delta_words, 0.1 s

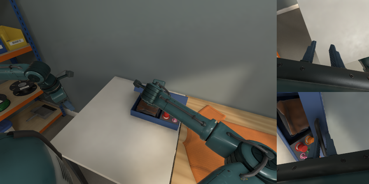R 121 418 498, 30 60 74, 22 -80 56, 15. L -298 467 444, 20 97 17, 62 1 -78, 35. Base. Camera 605, 3 64 77, 100 -5 0

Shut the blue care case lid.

R left 5 down 15 near 13 tipaway 0 L right 0 B500500500
